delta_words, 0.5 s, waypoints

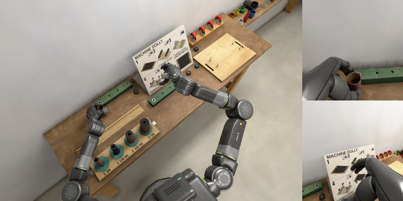R 38 889 614, -52 82 24, 18 -17 97, 74, tips 15 2 124, 24 91 125, 6 91 125, -10 40 66, -22 39 60. L -336 1104 527, 23 80 55, 79 17 -58, 32, tips 15 -22 124, 24 -68 125, 6 -68 125, -10 -40 64, -21 -40 58. Base. Camera 1200, -2 89 46, 100 3 0

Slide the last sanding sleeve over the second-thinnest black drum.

R open 1t500499500i500500500m500500500r500500500l500500500 L right 5 up 47 near 11 cw 2 close 16t500488497i500506499m500506498r500500495l500500497 B500500500
